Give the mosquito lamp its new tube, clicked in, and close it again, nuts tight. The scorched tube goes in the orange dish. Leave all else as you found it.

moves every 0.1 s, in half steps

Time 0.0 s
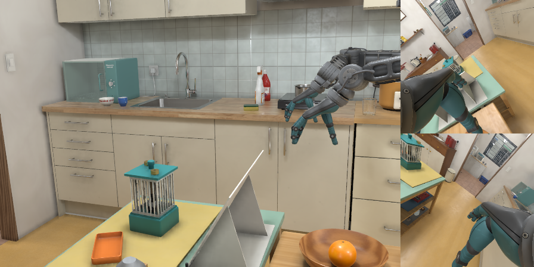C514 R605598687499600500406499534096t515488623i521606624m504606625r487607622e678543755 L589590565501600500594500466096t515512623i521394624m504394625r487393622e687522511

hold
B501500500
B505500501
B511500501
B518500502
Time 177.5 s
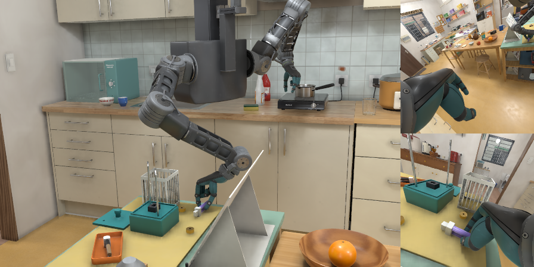C514 R499659606478593471409492541007t515530624i516560625m507545563r490542557e462569601 L618585811485598491452500588023t515480624i515427625m507457574r490460566e618481773

Rt499495500i499508500m500500505r500498506
Rt499500500m500498505r500499506
Rm500500507r500499505
R502500501497500501500i500499500
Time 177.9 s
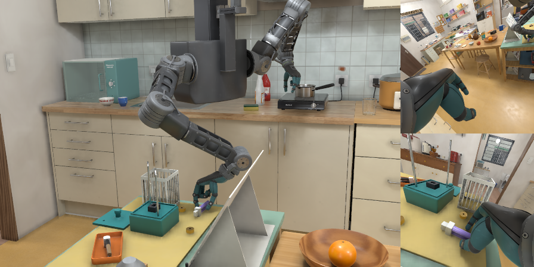C514 R499659606478593471409492541014t515526624i515568626m507543570r490540564e462569601 L618585811485598491452500588023t515480624i515427625m507457574r490460566e618481773

R506502510486502504500
R509504519473502507500m499501502e537512501
R513504526464502509500e551510500
R515504525463502508500m500500501e562508502
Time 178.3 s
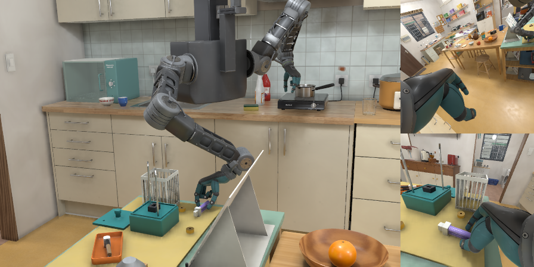C514 R500660608474587457410495543014t515526624i515568626m506544574r490540566e468571602 L618585811485598491452500588023t515480624i515427625m507457574r490460566e618481773

R514504524465504507500e557512506
R511504521470504508500e556512508
R508504514477504507500e545506506
R507502509485502505500e533500503
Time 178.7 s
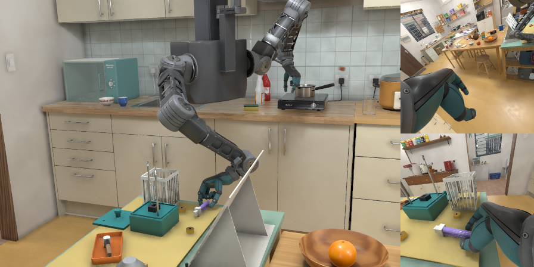C514 R502660612469574440411500546014t515526624i515568626m507543574r490540566e479573603 L618585811485598491452500588023t515480624i515427625m507457574r490460566e618481773

Re518498501
hold
hold
hold
hold
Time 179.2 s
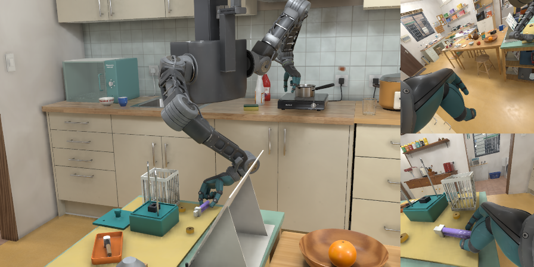C514 R503660612468572438411500546014t515526624i515568626m507543574r490540566e482573603 L618585811485598491452500588023t515480624i515427625m507457574r490460566e618481773

R503498502500502500500t500504500i500495500
R505494503
R505496503500502500500t500504500i500494500
Rt500503500i501494500
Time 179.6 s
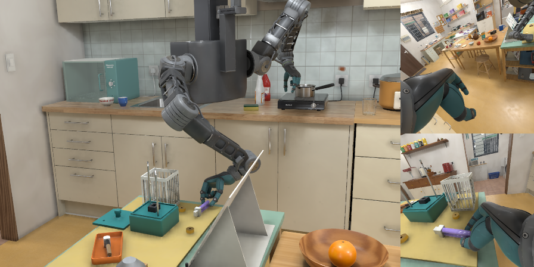C514 R504659613467572439412500547007t515531624i515562626m507543574r490540566e482573603 L618585811485598491452500588023t515480624i515427625m507457574r490460566e618481773

Rt500503500i501494500
Rt500503500i501494500
Rt500503500i501494500
Rt500499500i500498499
